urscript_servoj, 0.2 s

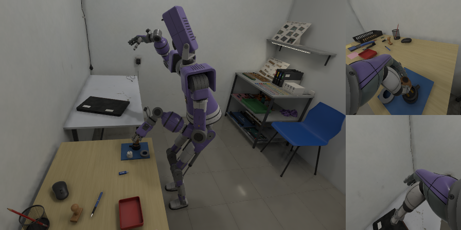R joints 20 73 53 133 51 -101 91, 391 -461 555, 74 8 -67, 31 -92 23, 96, tips 15 -12 123, 21 106 124, 4 106 125, -13 107 122. L joints 8 13 -25 128 -28 -85 87, 388 143 95, 33 -24 -92, -58 -81 0, 25, tips 15 -25 124, 23 -65 125, 7 -65 125, -10 -43 56. Torso joints 473. Base. Camera 432 1118 847, -23 -84 -50, -97 21 10
servoj([0.3577, 1.2708, 0.9283, 2.3214, 0.8844, -1.7687, 1.5854]) # right
rq_move(0) # right
set_thumb([0.015, -0.012, 0.123]) # right
set_index([0.021, 0.106, 0.124]) # right
set_middle([0.004, 0.106, 0.125]) # right
set_ring([-0.013, 0.107, 0.122]) # right
servoj([0.1450, 0.2183, -0.4415, 2.2411, -0.4948, -1.4866, 1.5146]) # left
rq_move(188) # left
set_thumb([0.015, -0.025, 0.124]) # left
set_index([0.023, -0.065, 0.125]) # left
set_middle([0.007, -0.065, 0.125]) # left
set_ring([-0.010, -0.043, 0.056]) # left
set_torso([0.473])
set_base([0.000, 0.000, 0.0000])

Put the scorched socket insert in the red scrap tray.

servoj([0.3593, 1.2723, 0.9301, 2.3210, 0.8866, -1.7699, 1.5853]) # right
servoj([0.1569, 0.2465, -0.3343, 2.2759, -0.4344, -1.5519, 1.5062]) # left
rq_move(227) # left
set_thumb([0.015, -0.033, 0.123]) # left
set_index([0.023, -0.061, 0.124]) # left
set_middle([0.006, -0.061, 0.123]) # left
